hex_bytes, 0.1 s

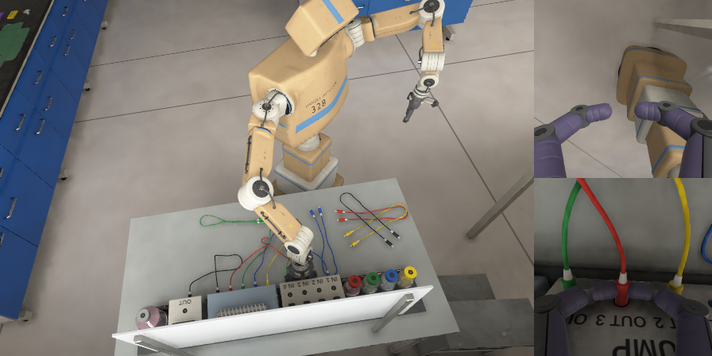R 18 1273 376, 2 99 -12, 99 0 15, 6, tips 0 -12 128, 0 10 129. L 528 1141 1062, -12 99 6, -44 0 -90, 21, tips 0 19 130, 0 -19 131. Base. Camera 1312, -7 83 56, 100 9 0

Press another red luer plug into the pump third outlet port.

800800800800800800FFF800800800800800800800800800800800800D42800800800800800800800800800
